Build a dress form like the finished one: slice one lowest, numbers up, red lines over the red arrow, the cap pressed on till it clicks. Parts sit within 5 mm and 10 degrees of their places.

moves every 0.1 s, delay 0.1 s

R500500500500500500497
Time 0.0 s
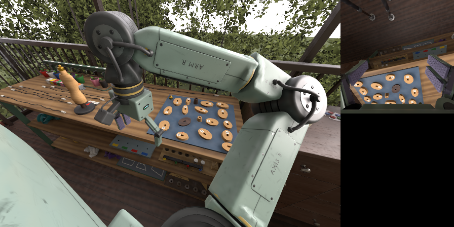C541 R481571309500600500415500552120e566539306

R500500500499502501500
R499501501497504502493
R499502504492509505500
R498502506487514508490
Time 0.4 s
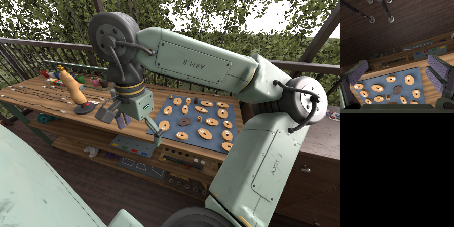C541 R481571309498600497417500555120e567540306

R497502508483520510500
R495501511479525512490
R495500515476528514500
R496499518475528514497
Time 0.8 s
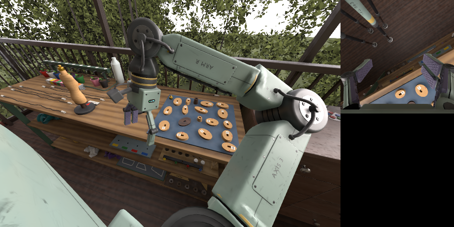C541 R479572313478594474438507578107e572547305

R496498521475528514500
R495496523475528514496
R496495526475528513500e517524489
R497495529474528513496
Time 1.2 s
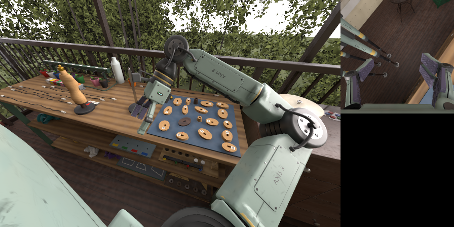C541 R477571322446573458470530590100e579559303

R498494531474528514500
R499493533473527514497
R501493537473527514500
R502493539473526514496
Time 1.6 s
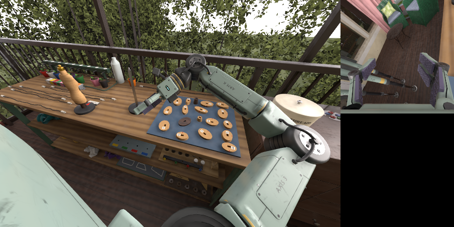C541 R476568338415539464499566575094e587573297

R505493541473526514500e511518485
R507494544472526514496e510515485
R508495546472526514500e509516486
R510496548471526514496
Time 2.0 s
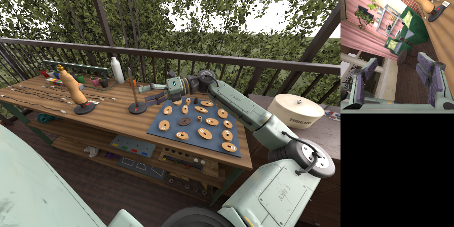C541 R479565357401510490505591541087e591580292

R513498549472525514500
R515500550472524515497
R517502552471524516500
R519503551472524516496
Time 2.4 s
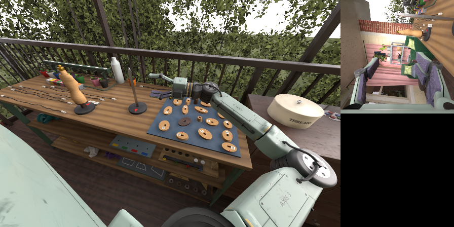C541 R484565376402493520494600504081e592584289

R521504550472523516500
R522507549472523516496
R524509549471524517500
R525511546472523517497
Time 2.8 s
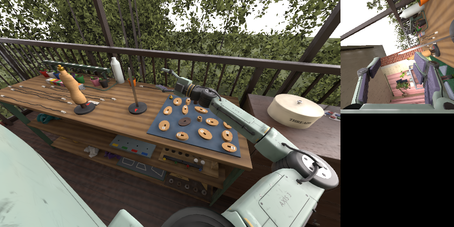C541 R495568400421488560462586466074e593584288

R527512545473524518500
R527513542474525517496
R529515539474526517500
R530516535475526518496
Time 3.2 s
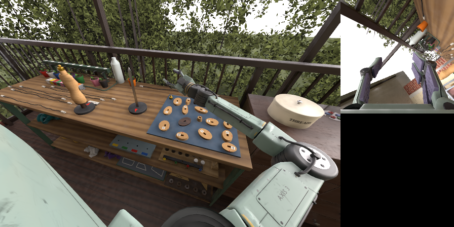C541 R505573417445498584432560457067e591580291

R530518531476527517500
R530519527476528517497
R529520521476529517500
R529521517477529516496
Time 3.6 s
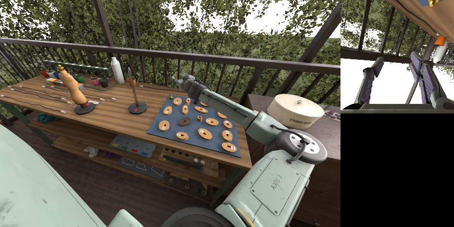C541 R519582429479521595407525474061e587574298

R528521511477530516500e478485525
R527521506479530515496e478486523
R526521500479531516500e476488524
R526521495480532516497e476493523
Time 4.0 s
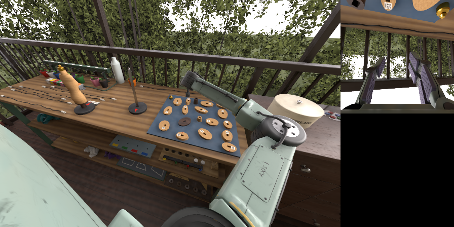C541 R532592433511550586401499513054e579570307

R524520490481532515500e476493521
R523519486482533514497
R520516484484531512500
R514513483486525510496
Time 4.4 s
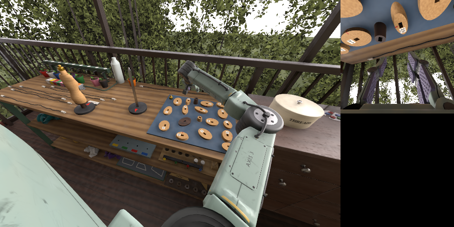C541 R542601429532575558420489559048e569567315

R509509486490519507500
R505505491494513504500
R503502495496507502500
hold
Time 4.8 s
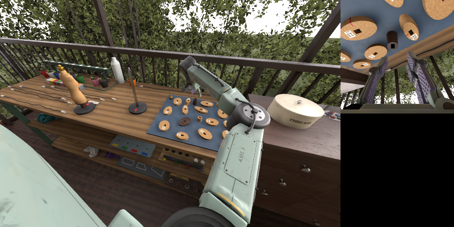C541 R546604423536585538438491578044e563568320

hold
R499500498500501500497
R492503489500504501500e504497496
R484505479500506501496
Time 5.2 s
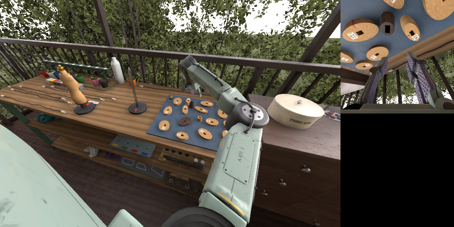C541 R545605421537586536441491580041e563567320

R481506474500507501500
R482506477499507501500
R490504487
R496501495
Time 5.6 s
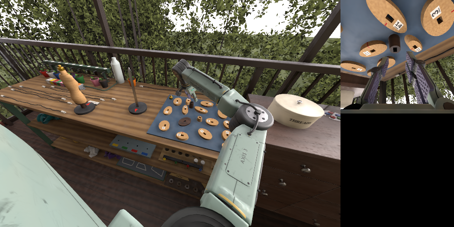C541 R538607413539586533448491585039e565568319

R500500499
hold
R500501500
R498506499500501500500
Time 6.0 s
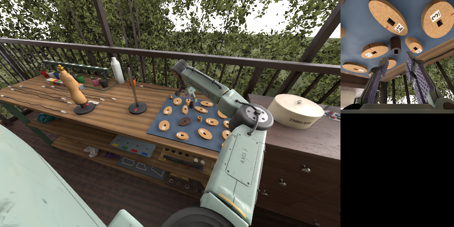C541 R538607412539586533448491585039e565568319

R498512498
R498516499500501500500
R500517499e501506501
R500516500e502505499
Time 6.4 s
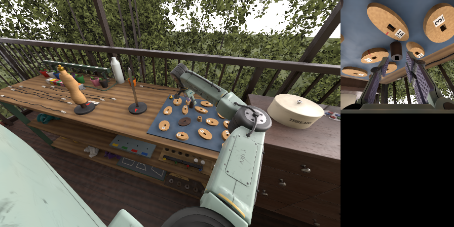C541 R537612412539586532449491586039e565570319

R500514500
R500509500
R500503500
hold
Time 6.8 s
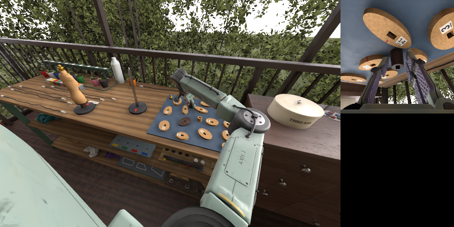C541 R537617412539586532449491586039e566573319

R500500500500500500485
hold
hold
hold
hold
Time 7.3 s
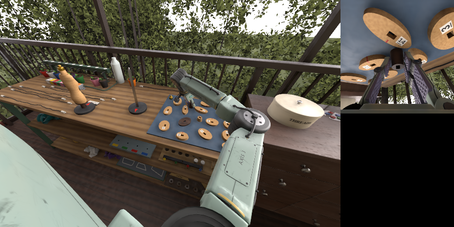C541 R537617412539586532449491586029e566573319

hold
R500500500500500500493
R500500500500500500504
hold
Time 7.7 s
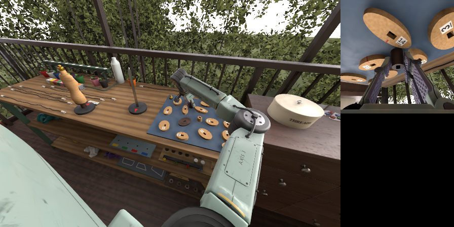C541 R537617412539586532449491586028e566573319

hold
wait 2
R498486499
R493471498500499500500
R480459493500495500500e494478501
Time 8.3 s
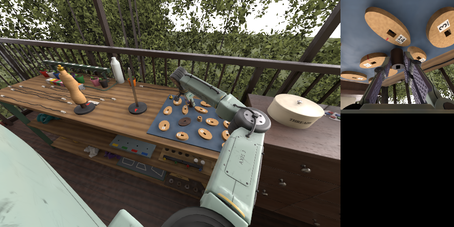C541 R537613411539586532449491586028e565572319

R466456488500490500500e493474500
R453460484500480500500
R447467482500471500500
R447473482500465500500
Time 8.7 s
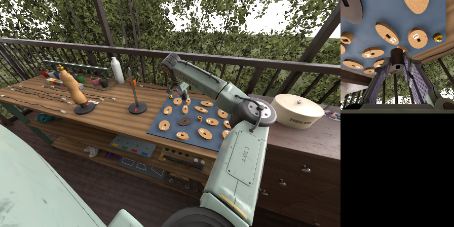C541 R521596406531586540432491572028e564563318

R448475483499463500500e503493496
R448475483499461500500e502494497
R449475483500461501500e500499500
R448474482500460501500e497502503
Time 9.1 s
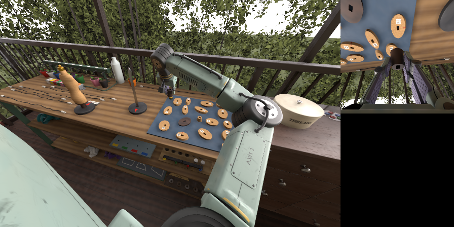C541 R499585398507586550404492526028e565560317

R449475483500461500500e492501506
R448475482500461500500e487501509
R449476482500461501500e483503512
R449475482499461501500e478501514
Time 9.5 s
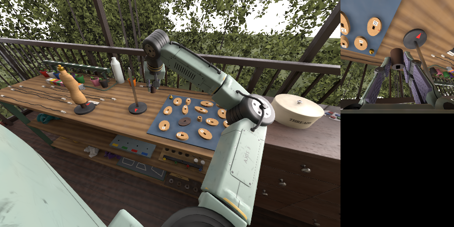C541 R477574390478586546405492470028e561560319

R449475482500461500500
R449475481500461500500
R450475481500462500500
R449474481500462500500
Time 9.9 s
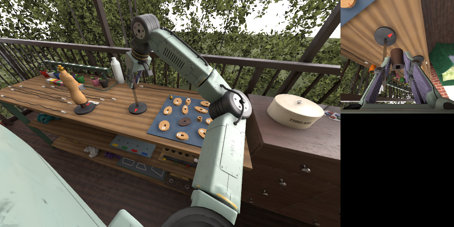C541 R456563382457586526437491423028e549560326

R447474480501464500500e448486512
R446473479501470501500e445480508
R448473481501478500500
R458478485500488500500
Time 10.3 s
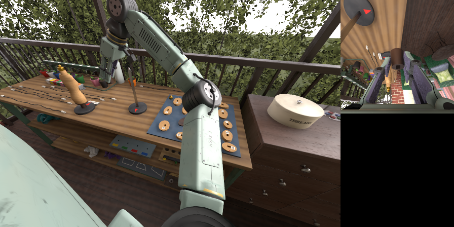C541 R433552373450586502480491402028e527554331

R471485489500496500500
R486493495
R495498498
R500500500500500501500
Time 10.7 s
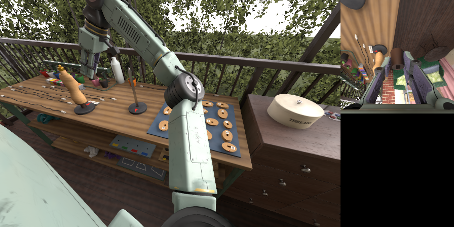C541 R423546369450587499487491401028e513548330

hold
B501500500
B507499501
R500501501 B520498502
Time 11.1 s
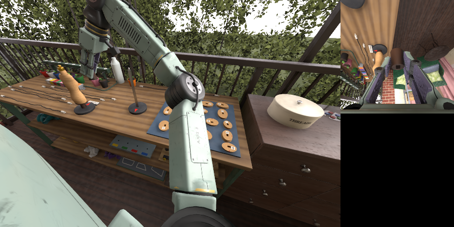C541 R423546369449586499487491401028e513549330

B535497503
B547497504
B555496506
B560495506
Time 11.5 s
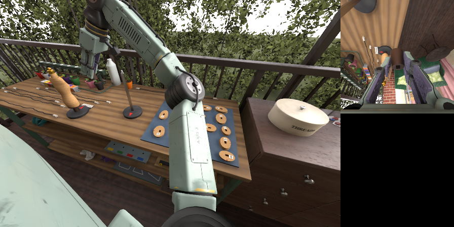C541 R423546369449586499487491401028e514549331

B561495506
B558496506
B553496506
B543496504
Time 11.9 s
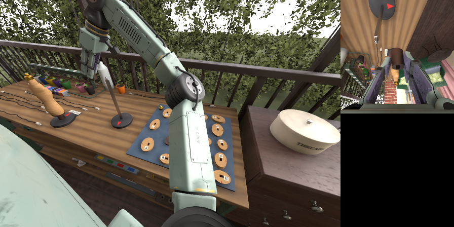C541 R423546369449586499487491401028e512549328

B529497503
B514499501
hold
hold
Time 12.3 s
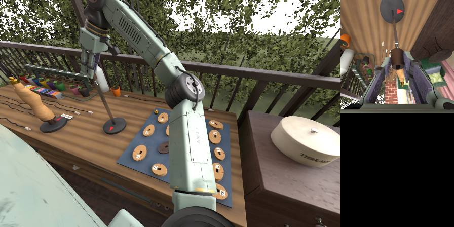C541 R423547369449586499487491401028e513549330

hold
hold
hold
hold
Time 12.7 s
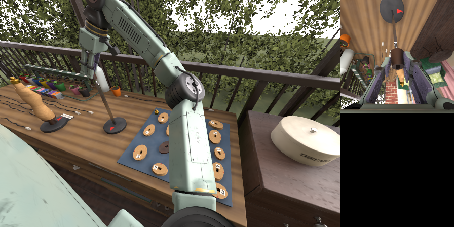C541 R423546369449586499487491401028e513549330

R501501500
R503506500501500500500
R505511499
R504513499
R502514500
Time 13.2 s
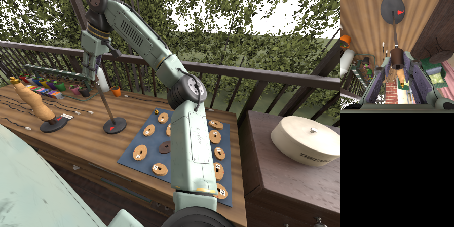C541 R424549369449586500487492401028e516551331

R500518500
R500523500
R500534500e512520505
R500544500e516526505
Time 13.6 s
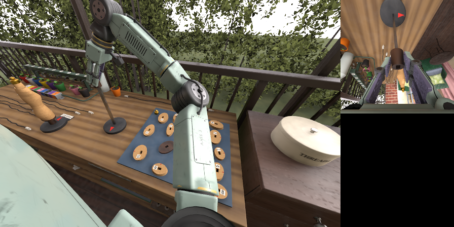C541 R424557369449586500487492401028e519556333

R500550500500500500500e515530505
R500551500e513531504
R500551500e514530502
R501551500e513530501
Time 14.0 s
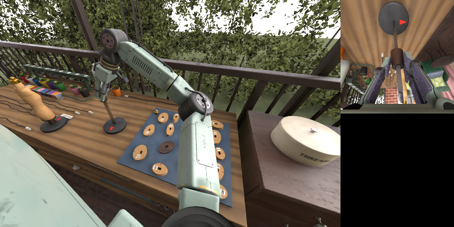C541 R424576369449586500487492401028e525568335

R500549500
R500549500
R500549500
R500545500e508525497
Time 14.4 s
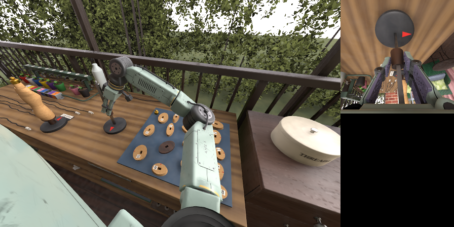C541 R424598369449586500487492401028e530582335

R500536500
R500523500
R500511500
R500503500
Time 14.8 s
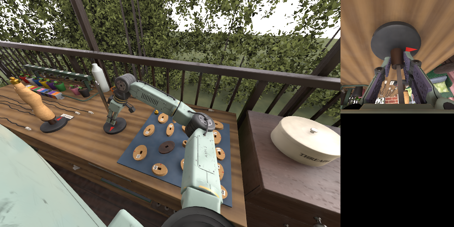C541 R424614369449586500487492401028e533591334

hold
hold
R500500500500500500513
hold
hold
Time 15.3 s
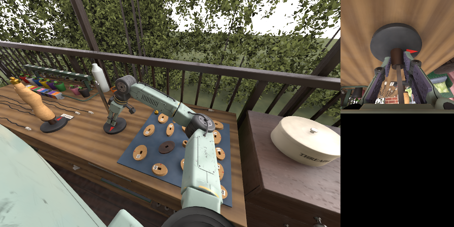C541 R424614369449586500487492401029e533591334

hold
hold
hold
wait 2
R511493499
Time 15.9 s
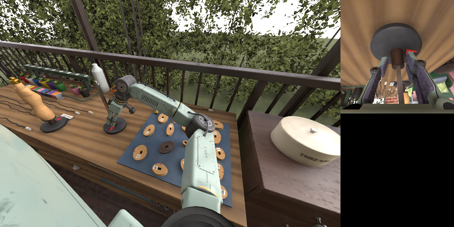C541 R424614369449586500487492401041e533591334

R523484497
R535474495
R543469492500499500506e531489491
R548464488500494500500e533486489
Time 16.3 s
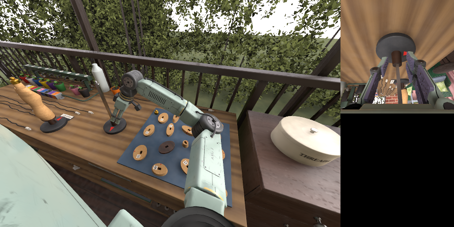C541 R437605367449586500487493401042e543589331

R549462484499489499512e529485489
R547461479499485499500e525488489
R547463474499482500506e523491489
R548471471499481500500e523493488
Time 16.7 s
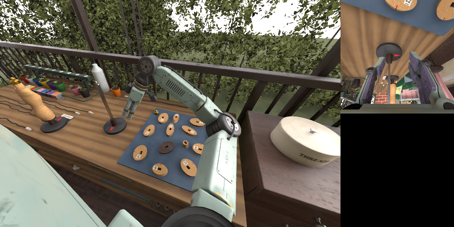C541 R455591360450586492503493400054e552585327

R551481469499480499509
R553494468499480499500
R552510468499480500505
R549525470499480500500
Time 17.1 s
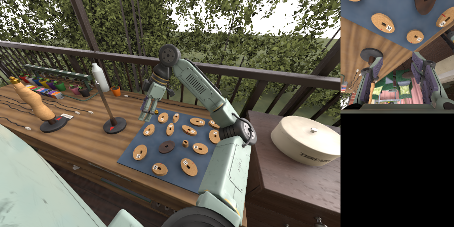C541 R480585346455586477534493406068e566588319

R545535472499480499500
R538541476499484499500e543490460
R531544481499487499500e557446447
R522539488499493499500e537462462
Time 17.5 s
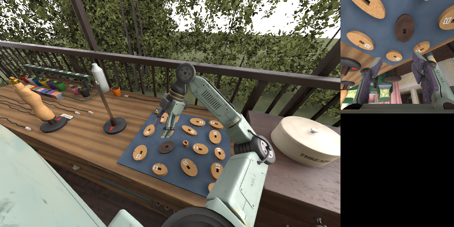C541 R495600336461586468553492416068e576595309

R510531495499497500500e512499484
R502516500e502509496
R501506499
hold
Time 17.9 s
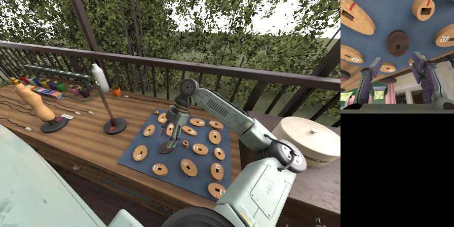C541 R499611334463586465557492418068e586587299

hold
R501511499
R501522498500501500500
R501525498
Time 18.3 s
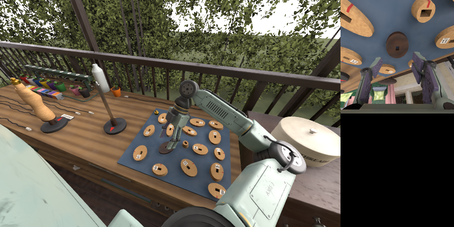C541 R499614334463586465557492418067e586588299

R500520499e502509496
R500512499
hold
hold
